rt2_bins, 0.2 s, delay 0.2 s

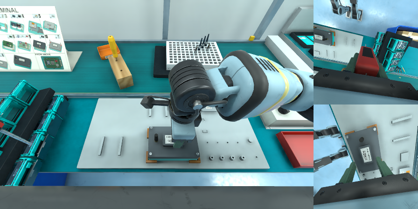R 370 -59 128, 1 0 -100, 100 -2 1, 60. L 313 303 358, -1 -1 -100, 0 100 -1, 42. Base. Head 0 54. Camera 199 0 516, 58 0 -81, 0 -100 0

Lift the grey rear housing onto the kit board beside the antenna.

0 128 128 128 128 128 128 116 128 129 128 128 128 128 180 128 128 128 128 128
